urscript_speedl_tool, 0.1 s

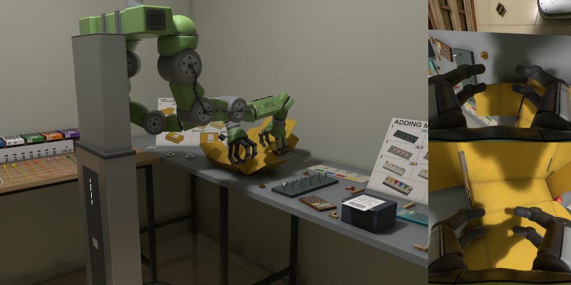R 261 428 1761, -13 91 39, -62 -38 69, 44, tips 18 -29 130, 18 30 131, -18 30 131, -18 -31 131. L 125 429 1542, 30 87 -39, -54 50 68, 45, tips 18 31 131, 18 -30 131, -18 -31 131, -18 29 131. Base. Camera 510, 0 22 98, 100 1 0

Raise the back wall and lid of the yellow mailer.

speedl(in_tool([0.086, 0.012, -0.022, -0.03, 0.04, 0.03]), a=5) # right
rq_move(165) # right
set_thumb([0.000, 0.000, 0.000]) # right
set_index([0.000, 0.000, 0.000]) # right
set_middle([0.000, 0.000, 0.000]) # right
set_ring([0.000, 0.000, 0.000]) # right
speedl(in_tool([-0.052, -0.008, -0.009, 0.00, 0.00, 0.00]), a=5) # left
rq_move(165) # left
set_thumb([0.000, 0.000, 0.000]) # left
set_index([0.000, 0.000, 0.000]) # left
set_middle([0.000, 0.000, 0.000]) # left
set_ring([0.000, 0.010, -0.002]) # left
set_base([0.000, 0.000, 0.00])
